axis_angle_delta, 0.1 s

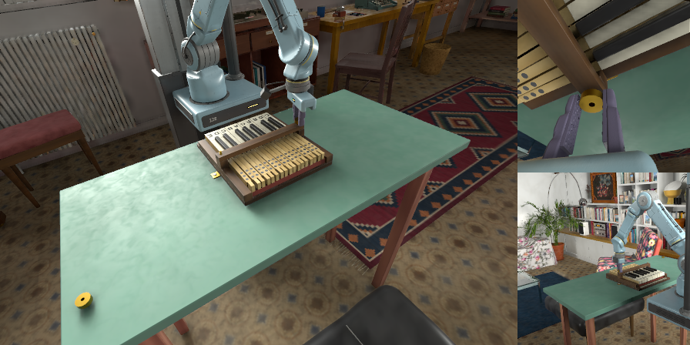R 514 100 91, 0 0 -100, -97 25 0, 26. Base. Camera 1089 -362 479, -68 37 -63, 53 85 -8

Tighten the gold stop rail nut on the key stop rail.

position: 0.3 0.5 -0.1; rotation: -0.02 0.00 -1.00 27.0; gripper: 1.8
base: 0.0 0.0 0.0
